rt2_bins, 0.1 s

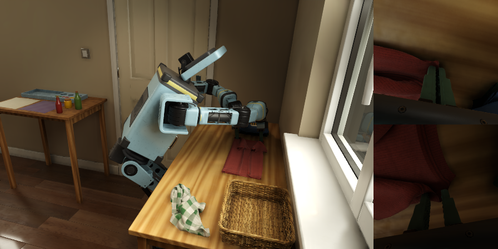R 646 -6 801, 15 -7 -99, 39 92 -1, 20. L 509 63 791, 15 -7 -99, 41 91 0, 3. Base. Camera -90 -1488 1508, 15 92 -37, 99 -15 3

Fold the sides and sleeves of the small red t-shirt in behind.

0 127 128 136 128 130 128 209 128 128 128 128 128 128 255 128 128 128
